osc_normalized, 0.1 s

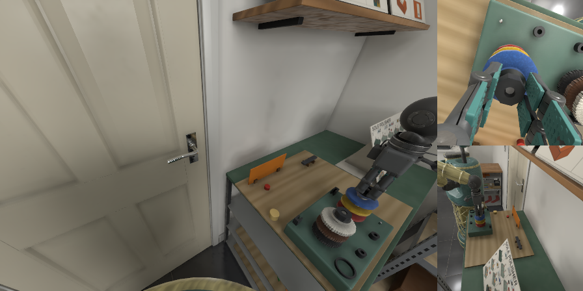R 629 -185 205, 0 0 -100, -91 41 0, 32. Camera 125 47 561, 70 45 -56, 54 -84 0

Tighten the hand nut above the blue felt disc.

[0.000, 0.000, 0.000, 0.000, 0.000, 0.000, 1.00]
